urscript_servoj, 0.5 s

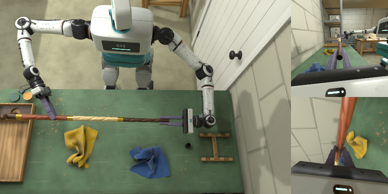R joints 114 94 -116 116 120 -19 -114, 541 -317 197, 79 53 -30, -34 -3 -94, 26. L joints 48 55 -41 66 -25 87 -81, 515 248 185, 5 -100 2, -99 -5 12, 19. Torso joints 290. Base. Camera 878 144 1413, -37 1 -93, -7 100 3
servoj([1.9904, 1.6330, -2.0329, 2.0289, 2.0867, -0.3346, -1.9938]) # right
rq_move(203) # right
servoj([0.8411, 0.9607, -0.7126, 1.1437, -0.4299, 1.5149, -1.4193]) # left
rq_move(217) # left
set_torso([0.290])
set_base([0.000, 0.000, 0.0000])

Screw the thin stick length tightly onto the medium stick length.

servoj([1.9890, 1.6374, -2.0333, 2.0342, 2.0892, -0.3233, -1.9869]) # right
rq_move(255) # right
servoj([0.7563, 0.8907, -0.5081, 1.1470, -0.5663, 1.5563, -2.4092]) # left
rq_move(229) # left
